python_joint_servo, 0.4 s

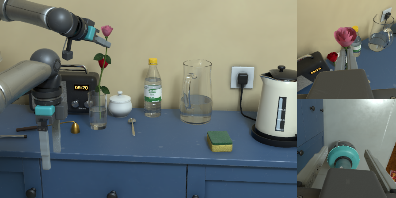R joints 109 18 -89 88 -72 97 -108, 402 3 127, 0 0 -100, 0 -100 0, 80. L joints -21 136 30 100 68 -88 94, 461 445 305, 40 80 -45, 88 -47 -3, 3. Torso joints 81. Camera 716 -983 620, -8 94 -33, 100 8 0
right.servo_j([1.895, 0.308, -1.558, 1.536, -1.265, 1.690, -1.893])
right.gripper.move(0.080)
left.servo_j([-0.366, 2.369, 0.515, 1.744, 1.195, -1.540, 1.636])
left.gripper.move(0.003)
torso.move(0.081)

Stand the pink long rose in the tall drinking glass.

left.servo_j([-0.281, 2.295, 0.374, 2.096, 0.909, -1.707, 2.006])
left.gripper.move(0.005)
